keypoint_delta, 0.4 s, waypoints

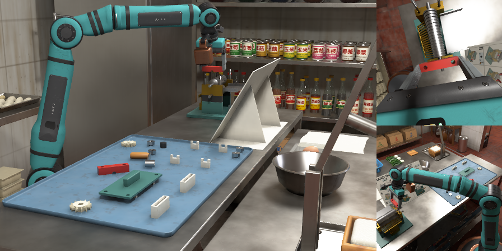R 102 275 2088, 11 95 29, 94 0 -34, 89. Base. Camera 495, 0 25 97, 100 0 0

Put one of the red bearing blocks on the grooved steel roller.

R499526500509499497490499504 B500500500
